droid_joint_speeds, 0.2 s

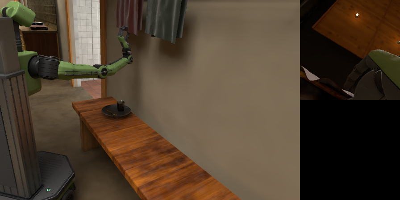R joints 72 26 32 79 -18, 656 -411 692, 43 -27 86, -60 63 49, 18, tips 15 29 125, 21 61 126, 4 63 125, -12 63 122. Torso joints 403. Camera -913 -887 796, 92 15 -37, 19 -98 7

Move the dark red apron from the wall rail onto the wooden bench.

[0.00, 0.00, 0.00, 0.00, 0.00, 0.91, 0.000, 0.016, 0.000, 0.000, -0.019, 0.000, 0.000, -0.016, 0.000, 0.000, -0.016, 0.000, 0.000]
